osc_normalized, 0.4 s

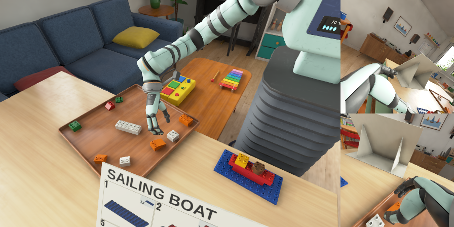R 419 -373 92, -6 46 -89, 99 10 -1, 44, tips 13 11 104, 18 67 105, 4 68 105. L 361 278 153, 10 -98 -16, -99 -11 5, 81, tips 13 10 103, 18 -89 104, 3 -89 105. Base. Camera 754 -138 549, -61 -38 -70, -53 85 0

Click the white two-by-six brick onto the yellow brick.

[0.081, -0.554, -0.063, 0.002, -0.019, 0.121, -0.09, 0.000, 0.000, 0.000, 0.000, 0.000, 0.000, 0.000, 0.000, 0.000, 0.000, -0.002, 0.001, 0.000, 0.000, 0.000, -1.00, 0.000, 0.000, 0.000, 0.000, 0.000, 0.000, 0.000, 0.000, 0.000, 0.000, 0.000, 0.000]
